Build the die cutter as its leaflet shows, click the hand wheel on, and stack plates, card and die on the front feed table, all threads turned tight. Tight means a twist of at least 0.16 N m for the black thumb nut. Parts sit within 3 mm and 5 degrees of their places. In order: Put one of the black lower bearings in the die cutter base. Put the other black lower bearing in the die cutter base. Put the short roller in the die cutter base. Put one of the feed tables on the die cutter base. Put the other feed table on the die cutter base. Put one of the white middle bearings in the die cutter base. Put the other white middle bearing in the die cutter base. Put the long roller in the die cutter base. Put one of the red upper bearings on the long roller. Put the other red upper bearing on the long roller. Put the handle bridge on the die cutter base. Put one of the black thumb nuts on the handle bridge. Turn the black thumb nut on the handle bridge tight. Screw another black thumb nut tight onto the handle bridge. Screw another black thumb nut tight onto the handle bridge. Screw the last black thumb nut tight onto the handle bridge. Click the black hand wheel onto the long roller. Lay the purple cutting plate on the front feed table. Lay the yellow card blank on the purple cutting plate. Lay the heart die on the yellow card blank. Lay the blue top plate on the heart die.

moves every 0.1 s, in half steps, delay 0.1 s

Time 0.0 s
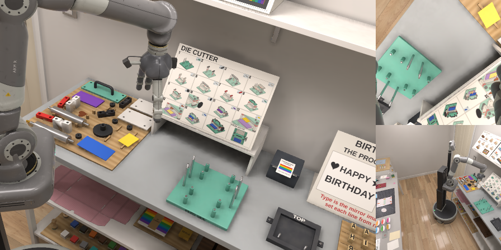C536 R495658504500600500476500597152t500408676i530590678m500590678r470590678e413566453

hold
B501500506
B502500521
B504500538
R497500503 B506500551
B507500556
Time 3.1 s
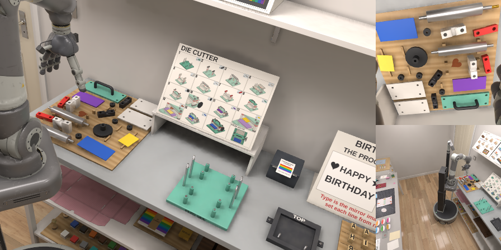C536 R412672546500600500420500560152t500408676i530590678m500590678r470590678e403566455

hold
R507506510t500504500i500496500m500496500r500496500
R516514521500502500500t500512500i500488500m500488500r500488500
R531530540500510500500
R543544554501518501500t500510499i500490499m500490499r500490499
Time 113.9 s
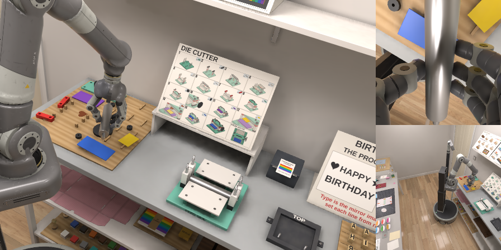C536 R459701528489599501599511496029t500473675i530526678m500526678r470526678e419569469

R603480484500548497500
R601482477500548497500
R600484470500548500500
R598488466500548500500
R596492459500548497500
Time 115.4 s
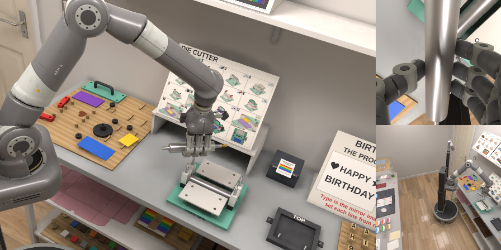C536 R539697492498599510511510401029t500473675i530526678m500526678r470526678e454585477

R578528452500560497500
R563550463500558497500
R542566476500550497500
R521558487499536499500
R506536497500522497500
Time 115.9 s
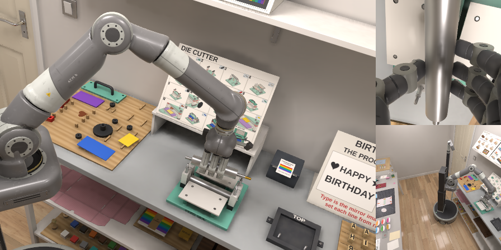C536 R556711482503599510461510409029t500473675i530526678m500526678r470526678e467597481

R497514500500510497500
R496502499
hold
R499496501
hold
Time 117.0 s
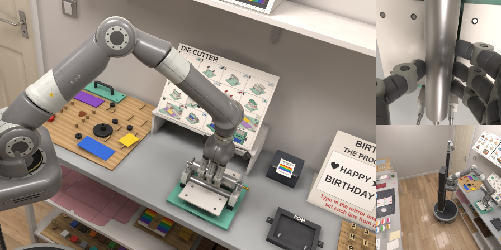C536 R556714482505599509455510411029t500473675i530526678m500526678r470526678e467597482

R500498500
R501502501501500501500
R501506501
R501508499
R499506499t500523491i500485495
R499506499
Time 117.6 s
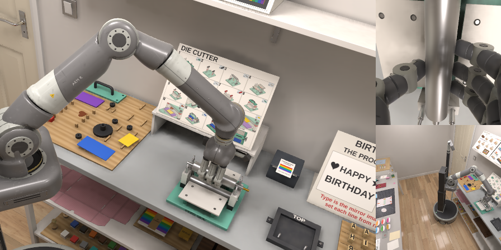C536 R557717482504599510455510411029t500473675i530526678m500526678r470526678e468598482

R499506499
R500506500
R500506500
R499506499
R499508499
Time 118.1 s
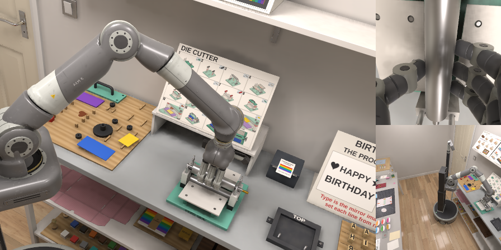C536 R557720482504599510455511411029t500473675i530526678m500526678r470526678e469600482

R499504501
hold
R500496500
hold
hold
hold
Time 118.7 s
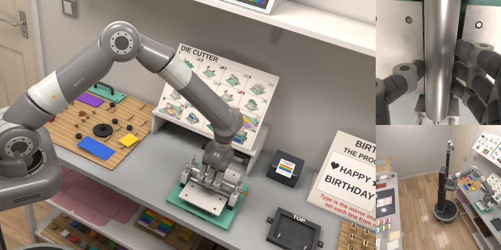C536 R556721482504599510455511412029t500473675i530526677m500526678r470526678e470600483

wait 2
R497496500
R496500502500500503500t500518494i500489497m500489497r500489497
Rt500506498i500496499m500496499r500496499
R499500501500500500500t500499500i500501500m500501500r500501500
Rt500498500i500502500m500502500r500502500
Rt500497500i500503500m500503500r500503500
Rt500496500i500504500m500504500r500504500
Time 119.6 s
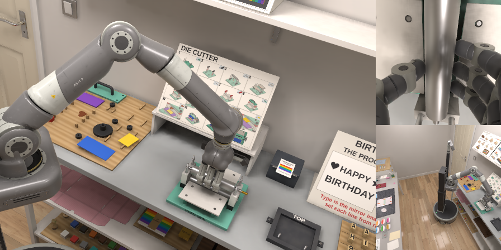C536 R556721482504599510455510412034t500471675i530528678m500528678r470529678e470600483

Rt500495500i500505500m500505500r500504500
hold
Rt500497501m500502500
hold
R500496500t500498501
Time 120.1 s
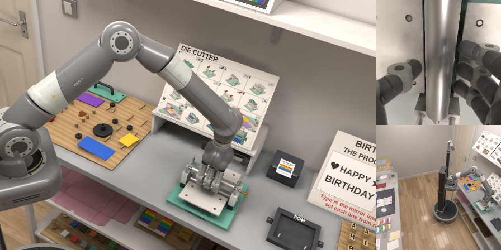C536 R556721482503599510455510412044t500466676i530533678m500533678r470533678e470600483

R500482500
R497466500t500496500i500504500m500504500r500504500
R483454506500496500500t500487500i500512500m500512500r500513500
R465448517499490501500t500479500i500520500m500520500r500520500
R439446530499482501500t500481500i500519500m500519500r500519500
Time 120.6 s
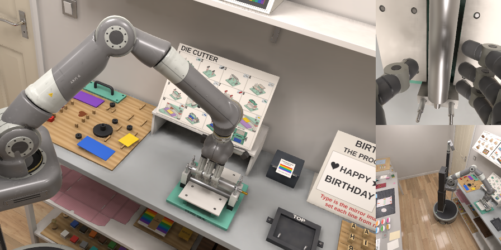C536 R552711484503599510458510410064t500455676i530543678m500543678r470543678e464594482

R414452542499476501500i500512500m500512500
R402454548499472501500
R401458547496470502500
R400466548496470502500
R398472550497472503500
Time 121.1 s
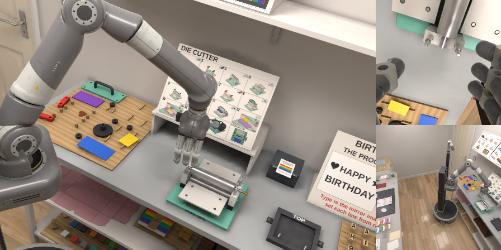C536 R526699497501600508483508402088t500443676i530555678m500555678r470555678e442579480

R395478550497472503500
R395486550497470503500
R395496550497470503500
R395502553497472503500
R395506553497472500500
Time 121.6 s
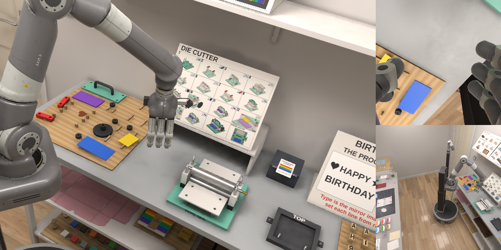C536 R497696512499600506510506401088t500443676i530555678m500555678r470555678e424571473

R395506550497472500500
R395506550499472501500
R395508550499472501500
R395508550499472501500
R395506550499472501500
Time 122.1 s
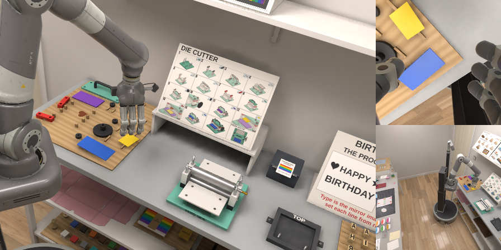C536 R465698527498600503539504408088t500443676i530555678m500555678r470555678e415568468

R395506550497472500500
R397506551499472499500
R395508550500472500500
R395508550499472501500
R395510550499472501500
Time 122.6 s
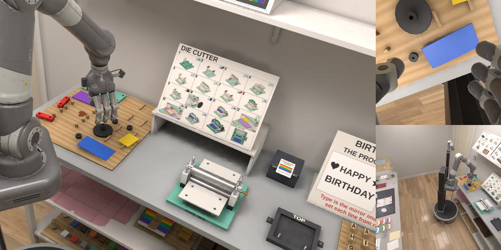C536 R436700542499600500563501422088t500443676i530555678m500555678r470555678e409568470

R397516551500472500500
R398524550500470500500
R400528548500470500500
R401538547500472500500
R404544547500472500500
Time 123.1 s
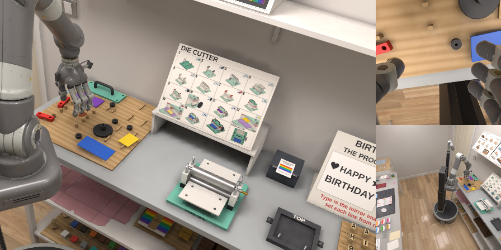C536 R411707555500600499580499441088t500443676i530555678m500555678r470555678e404571483

R407552544500472500500
R411556542501472499500
R414554542501472499500
R420550538501476499500
R441538527503482500500
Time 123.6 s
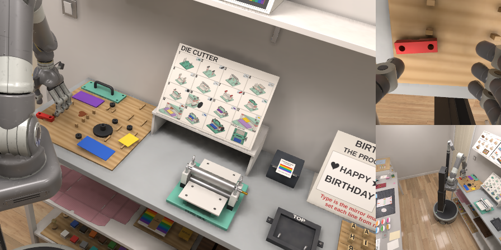C536 R386722567502600498593497464088t500443676i530555678m500555678r470555678e396581501

R465522517501488501500
R487508507
R497502503
hold
hold
hold
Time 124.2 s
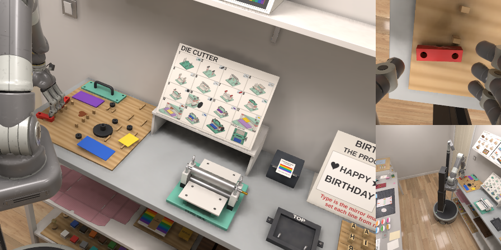C536 R381725569502600499595498469088t500443676i530555678m500555678r470555678e394583505

hold
R501500499
R503500497
hold
hold
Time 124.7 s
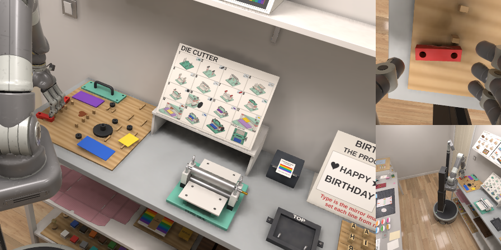C536 R381725569502600499595498469088t500443676i530555678m500555678r470555678e395583504

hold
R500514500
R500530500
R500542500501500499500
R500546500
R500540497
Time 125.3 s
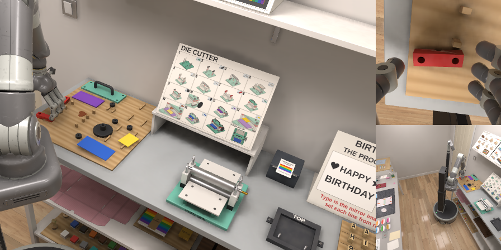C536 R381732569502600499595497469088t500443676i530555678m500555678r470555678e393587509

R501526499t500504500i500496500m500496500r500496500
R500512500t500512500i500488500m500488500r500488500
R500504500i500488500
Rt500502500i500499500m500498500r500499500
Rt500507499i500498500m500496500r500497500
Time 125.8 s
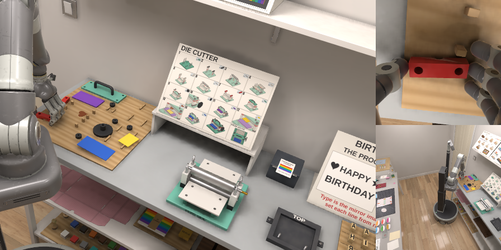C536 R381737569503600499595497469073t500451676i530545678m500548678r470547678e392589512

Rt500512498i500496499m500493499r500494499
Rt500515498i500493499m500491499r500492499
R501500499t500515498i500492499m500488499r500491499
R501486499t500514498i500493500m500485499r500494500
R506470497501498501500t500512498m500487499
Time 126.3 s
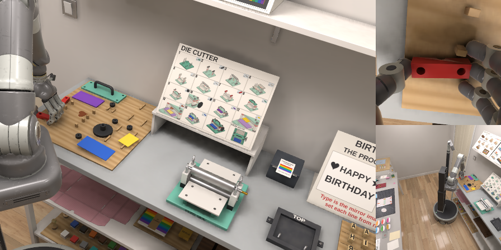C536 R382736569503600499595497468071t500456676i530541677m500550678r470539677e393588511

R525456488501492501500t500509499i500496500m500487499r500499500
R550450476500486500500t500505499i500499500m500489499r500502500
R570450467500480500500t500503500i500503500m500490499r500503500
R581452461500476500500t500502500m500491499r500504500
R586454458497476500500t500502500i500503500
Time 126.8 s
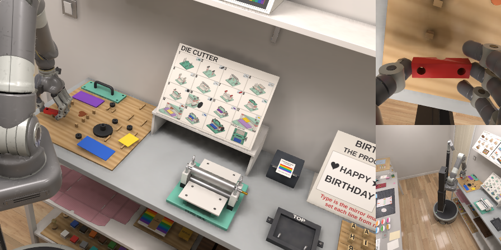C536 R399722560502600501599498486072t500454676i530540677m500550678r470541677e402578498

R588458456497478500500t500502500
R589464458499478499500t500504499m500489499
R591468456499476499500t500507499i500499500m500489499r500499500
R593474456499476499500t500509499i500498500m500489499r500498500
R593480456499476499500t500510499m500489499
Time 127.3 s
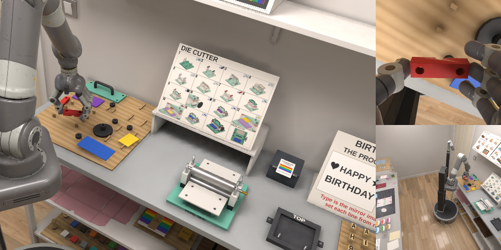C536 R421714549502600501600498506071t500454676i530540677m500548678r470541677e411572482

R593484456499476499500t500509499
R593486456499476499500t500508499m500490499
R593488453499476499500t500506499m500491499
R595488455500478500500t500505499i500501500r500501500
R595488455500478500500
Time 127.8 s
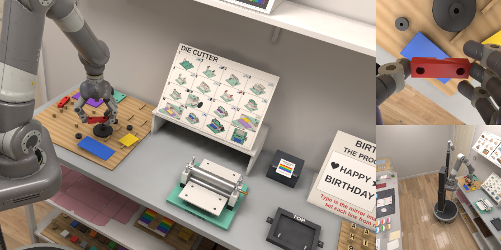C536 R447710536502600502596498529071t500454676i530539677m500549678r470540677e416569473

R595488455499476499500t500504499m500492499
R593490456499476499500m500491499
R593490456499476499500t500506499m500490499
R595488455499476499500t500508499m500489499r500499500
R595488455499476499500i500499500
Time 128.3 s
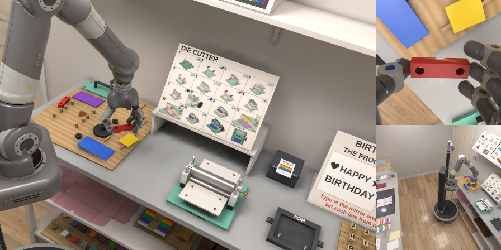C536 R474707523502600502586498551071t500454676i530540677m500548678r470541677e423570470

R595490455499478499500
R595490455500478500500
R595488455500476500500m500491499
R595488455499476499500t500507499
R595490455500478497500i500501500r500501500
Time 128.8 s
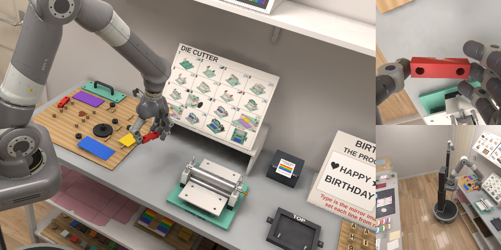C536 R500703510501600502572498569071t500454676i530539677m500549678r470540677e434572469

R595490455500476497500t500506499
R595490455499476499500
R593492456500476500500
R591498456500474500500m500490499
R584504458499474499500
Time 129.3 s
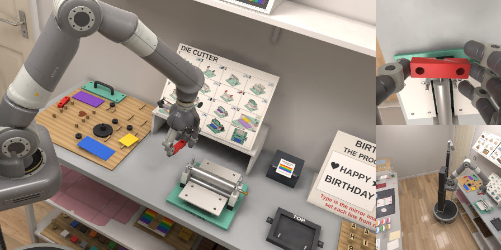C536 R529702496500600502552498586071t500454675i530540677m500549678r470541677e448578467

R559514473500482497500
R531518488501490499500t500507499m500489499r500499500
R510512495
hold
hold
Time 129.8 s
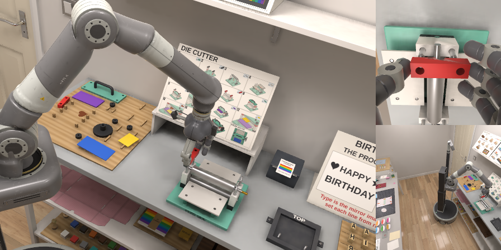C536 R535705493500600502545498589071t500454675i530540677m500549678r470540677e455582466

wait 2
Rm500490499
hold
R496504499
R496506499
R499508499
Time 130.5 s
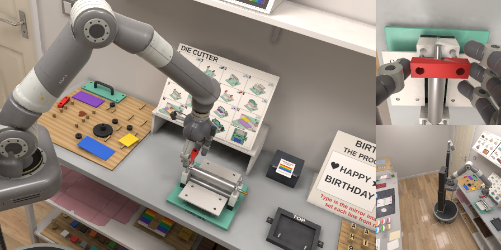C536 R535705493501600502546498589071t500454675i530540677m500549678r470540677e455582466

R500510500t500506499r500501500
R500510500
R500510500t500506500
R500510500
R501510499
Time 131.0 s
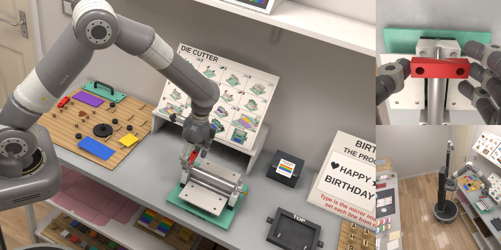C536 R535708493501600502546498589071t500454676i530540677m500549678r470541677e456583467

R500510497501500501500t500507499m500489499
R499510499503500506500
R500510500504502507500
R503510500m500490499
R501510499501500501500
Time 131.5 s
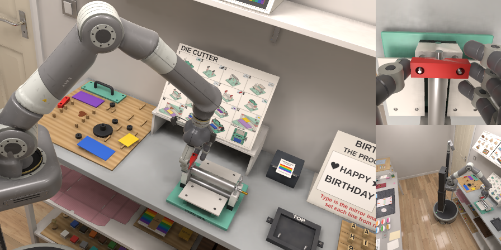C536 R535711493497600505546497589071t500454676i530540677m500549678r470541677e459585466

R499512501
R499510501
R499510501497500497500
R497510500496500493500
R497510500497500492500
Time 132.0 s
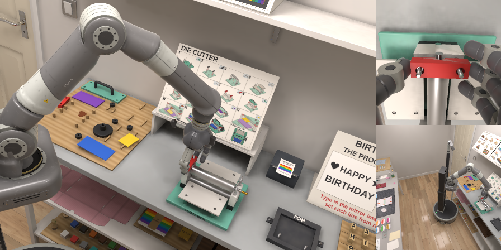C536 R535714493499600503546498589071t500454676i530540677m500549678r470541677e460586467

R499510501498500496500
R500510500
R500510500
R500506500
R500502500
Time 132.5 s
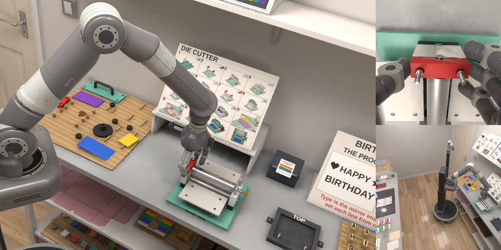C536 R535717493501600502546498589071t500454676i530540677m500549678r470541677e460586468

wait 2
Rt500504500m500493500
Rt500501500m500498500
Rt500499500i500501500m500501500r500501500
Rt500498500i500503500m500502500r500503500
Rt500497500i500504500m500503500r500504500
Rt500496500i500505500m500504500r500505500
Rt500492500i500511500m500507500r500510500
Rm500504500
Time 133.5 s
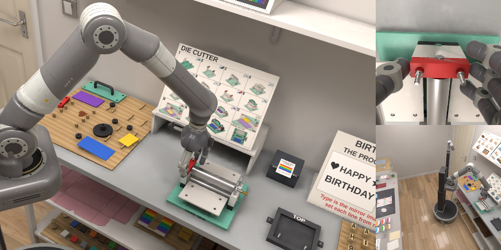C536 R535717493501600502546497589079t500450676i530544677m500553678r470545677e460586468

Rt500495500i500508501m500499500r500507501
Rm500498500
R500498500
R500484500
R494470503500498500500t500504500i500496500m500496500r500496500
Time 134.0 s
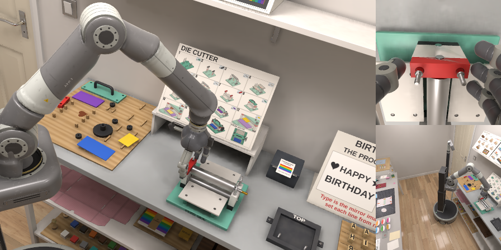C536 R535716493501600502546498589086t500445676i530554678m500554678r470553678e459585468

R471470522500490500500t500512500i500488500m500488500r500488500
R445478544500480500500m500488500
R424488560500472500500t500512500i500488500m500488500r500488500
R413494569500468503500t500512500i500488500m500488500r500488500
R410498572500468503500t500512500i500487500m500488500r500488500
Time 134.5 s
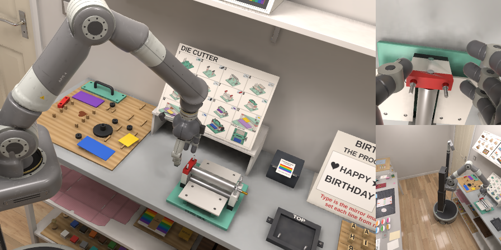C536 R521710503501600503530497595061t500457676i530541678m500541678r470541678e449579469

R410500572501468501500t500502500i500498500m500499500r500499500
R410502572501466501500t500507498i500496499m500496499r500496499
R410504572500466503500t500501500m500499500r500499500
R410506572500466503500t500507499i500495499m500495499r500495499
R412508573501466501500t500510498i500493499m500494499r500493499
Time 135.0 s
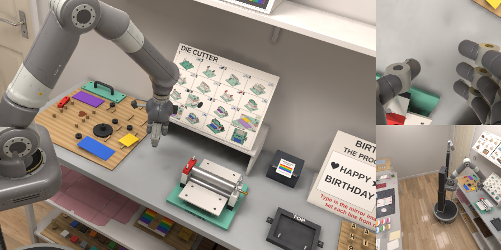C536 R494711526499600503495497600043t500466675i530531678m500532678r470532678e441576473

R410508572501466501500t500501500i500500501m500499500r500499500
R410508572500466503500t500505499i500497500m500497500r500497500e478502532
R412508571499468501500t500497502i500502501m500500501r500501501e481504535
R410508572500468500500t500498501e487506532
R412510571501466501500i500501500e490510534
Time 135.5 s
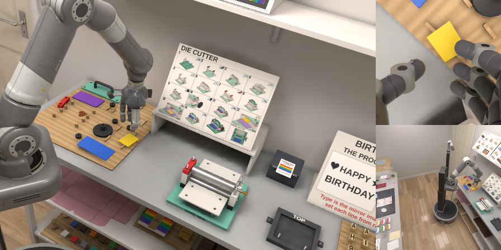C536 R469713547497600502463497593036t500470676i530529678m500529678r470529678e436577482

R412510571500466503500
R412508573500468503500
R410510572501468501500
R410510572501466501500
R410508572501466501500
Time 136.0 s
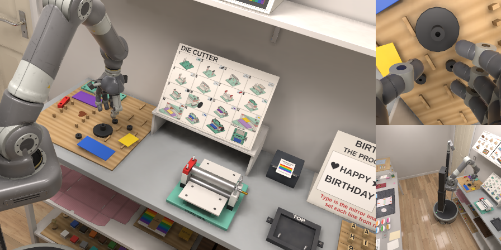C536 R447716565496600500438497578038t500469676i530529678m500530678r470529678e433582494

R412510573501466501500
R410512572501466501500
R410514572501468501500
R412514571500468500500
R412516571499466501500
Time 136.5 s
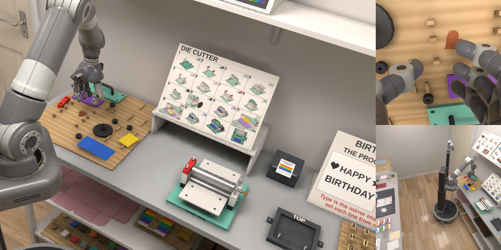C536 R419720588495600498414497551038t500469676i530529678m500530678r470529678e429591510

R412518571500466503500
R416518569501468501500
R423516562501472501500
R442512544501480501500
R465508528503486500500
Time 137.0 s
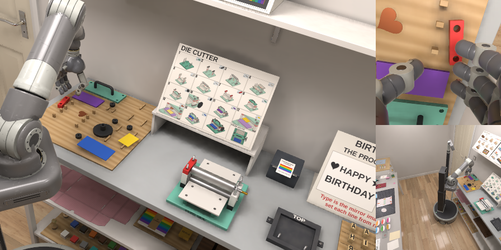C536 R399724605494600495404496527038t500469676i530529678m500530678r470529678e422605525

R486502512
hold
R501500499
hold
R500502500
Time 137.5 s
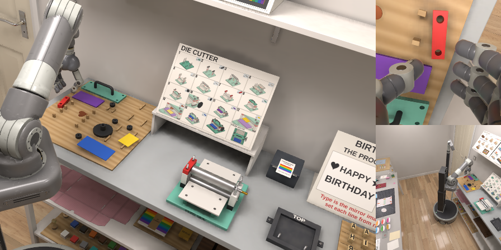C536 R396725607495600496403496522038t500469676i530529678m500530678r470529678e420606526

R504514498
R506528497
R507542496499502501500
R506546497
R503538497
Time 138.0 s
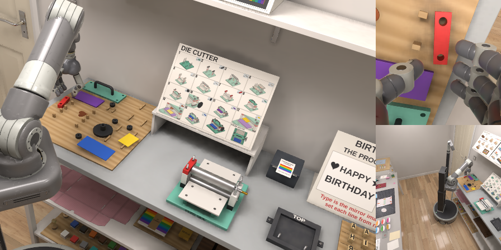C536 R397732606494600496403495523038t500469676i530529678m500530678r470529678e422611529

R499526499t500504500i500496500m500495500r500495500
R499514499t500512500i500488500m500488500r500487500
Rm500488500
R499504499t500511500i500494500m500494500r500494500
Rt500505500i500495500m500495500r500496500
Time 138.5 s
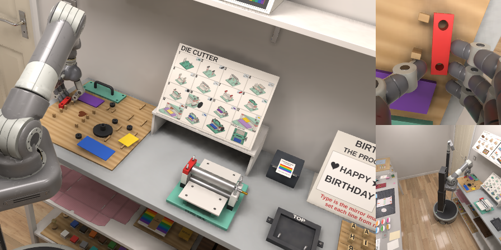C536 R397737606494600496403496523020t500476676i530520678m500520678r470519678e422612530

Rt500503499i500498499m500498499r500498499
Rt500508497i500495498m500495498r500495498
R497502500t500514494i500493497m500493497r500494497
R497488500t500515494m500493497r500494498
R503468497500502500500i500492498m500491497r500495499
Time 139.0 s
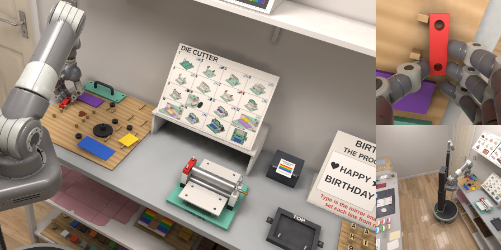C536 R397736606494600496403495523017t500479675i530519678m500520678r470512676e421612530

R522454482500512500500m500489497
R543450466500522500500
R566454450500534500500t500511496i500489496
R580458438499542501500
R583462435499544501500
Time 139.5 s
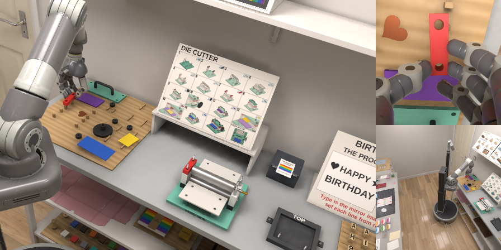C536 R410723596493600498412495547016t500480675i530518678m500520679r470509676e427598517

R583464435497544500500m500487496
R583466435497544500500
R583468435499546499500
R584472434499546499500
R584476434499544501500
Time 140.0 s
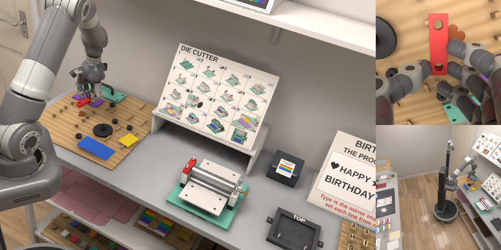C536 R433714578493600501441495581016t500480675i530518678m500520679r470509676e431584499

R584480434499544501500
R586484432499546499500
R584488434499546499500
R584490434499544501500
R586492432499544501500
